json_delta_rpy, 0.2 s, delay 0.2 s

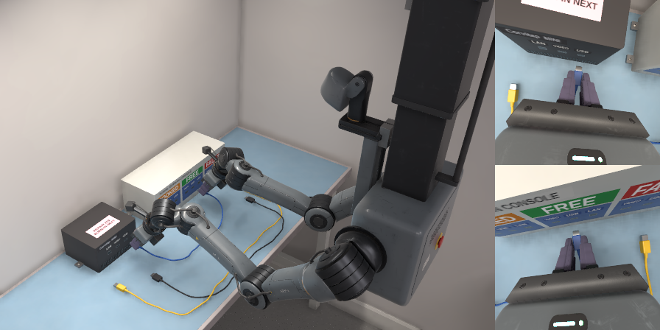R 725 -137 62, 53 0 -85, 0 -100 0, 15. L 726 206 62, 56 0 -83, 0 -100 0, 15. Base. Camera -266 1153 1274, 44 -70 -56, -83 -55 3

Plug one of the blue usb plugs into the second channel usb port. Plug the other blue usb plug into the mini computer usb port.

{"right": {"grip": 0.00}, "left": {"grip": 0.00}}
